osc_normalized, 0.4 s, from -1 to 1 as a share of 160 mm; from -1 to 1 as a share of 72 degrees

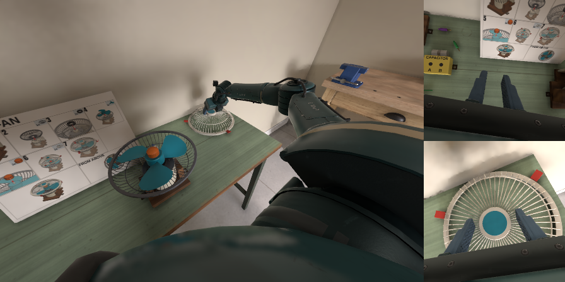R 654 -492 68, 58 -10 -81, -17 -99 0, 74. L 484 296 267, 54 -8 -84, -14 -99 0, 27. Base. Head -38 43. Camera 94 -51 506, 57 -45 -69, -62 -78 0

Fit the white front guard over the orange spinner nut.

[0.000, 0.000, -0.001, 0.000, 0.000, 0.000, 0.25, 0.000, 0.000, 0.000, 0.000, 0.000, 0.000, 0.51, 0.000, 0.000, 0.000, 0.000, 0.000]
